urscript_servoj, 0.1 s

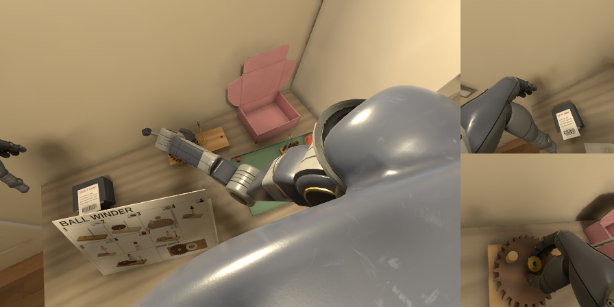R joints -23 29 -2 53 -31 -68 84, 566 -88 63, 4 13 -99, 65 -75 -7, 31, tips 14 23 124, 25 70 125, 5 69 125, -10 41 56, -22 42 51. L joints 53 54 -48 107 41 -99 18, 508 289 390, 0 0 -100, -100 0 0, 96, tips 15 12 123, 21 -106 124, 4 -106 125, -13 -107 122, -28 -104 102. Torso joints 734. Base. Head -33 62. Camera 88 -34 796, 39 -26 -88, -55 -84 0
servoj([-0.3939, 0.5004, -0.0317, 0.9200, -0.5429, -1.1927, 1.4708]) # right
rq_move(171) # right
set_thumb([0.014, 0.023, 0.124]) # right
set_index([0.025, 0.070, 0.125]) # right
set_middle([0.005, 0.069, 0.125]) # right
set_ring([-0.010, 0.041, 0.056]) # right
set_little([-0.022, 0.042, 0.051]) # right
servoj([0.9314, 0.9339, -0.8366, 1.8605, 0.7072, -1.7210, 0.3110]) # left
rq_move(0) # left
set_thumb([0.015, 0.012, 0.123]) # left
set_index([0.021, -0.106, 0.124]) # left
set_middle([0.004, -0.106, 0.125]) # left
set_ring([-0.013, -0.107, 0.122]) # left
set_little([-0.028, -0.104, 0.102]) # left
set_torso([0.734])
set_base([0.000, 0.000, 0.0000])
set_head([-0.5770, 1.0807])

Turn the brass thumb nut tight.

servoj([-0.2446, 0.4042, -0.1208, 1.0586, -0.3340, -0.9973, 0.9477]) # right
rq_move(169) # right
set_thumb([0.015, 0.023, 0.124]) # right
set_index([0.024, 0.071, 0.125]) # right
set_middle([0.005, 0.070, 0.125]) # right
set_ring([-0.010, 0.041, 0.058]) # right
set_little([-0.022, 0.040, 0.054]) # right
servoj([0.9302, 0.9364, -0.8354, 1.8590, 0.7082, -1.7219, 0.3115]) # left
set_torso([0.733])
set_base([0.000, 0.000, 0.0002])
